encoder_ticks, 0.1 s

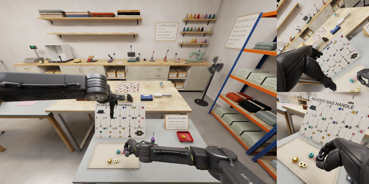R joints 53 26 -90 104 16 -49 99, 458 69 123, -6 49 -87, 99 13 1, 19, tips 13 23 104, 20 55 105, 4 55 105, -8 33 49, -18 33 45. L joints 127 40 -113 118 78 -69 80, 502 113 424, 0 0 -100, -100 0 0, 81, tips 13 10 103, 18 -89 104, 3 -90 105, -11 -90 102, -24 -88 86. Torso joints 821. Base. Camera 145 -1 736, 86 -2 -51, -2 -100 0
2650,2348,1019,3230,2231,1486,3174,19,13,23,104,20,55,105,4,55,105,-8,33,49,-18,33,45,3493,2504,757,3394,2940,1257,2963,81,13,10,103,18,-89,104,3,-90,105,-11,-90,102,-24,-88,86,821,0,0,2048

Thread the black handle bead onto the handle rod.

2728,2427,1053,3344,2340,1422,3156,4,14,37,100,19,47,103,4,49,102,-8,34,48,-18,34,44,3493,2504,757,3395,2939,1257,2963,81,13,10,103,18,-89,104,3,-90,105,-11,-90,102,-24,-88,86,821,0,0,2048
